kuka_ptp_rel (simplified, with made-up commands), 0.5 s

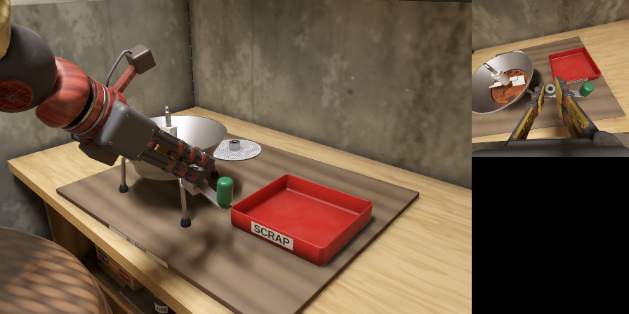R joints -12 -63 97 114 -120 27 -27, 442 -27 154, 74 -25 -63, -42 -90 -13, 22. Torso joints 261. Camera -39 -300 405, 84 35 -40, 38 -93 -2

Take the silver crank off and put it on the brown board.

PTP_REL {A1 0.93, A2 25.40, A3 -0.13, A4 -6.00, A5 -24.17, A6 13.54, A7 28.98}
GRIP(12.2)
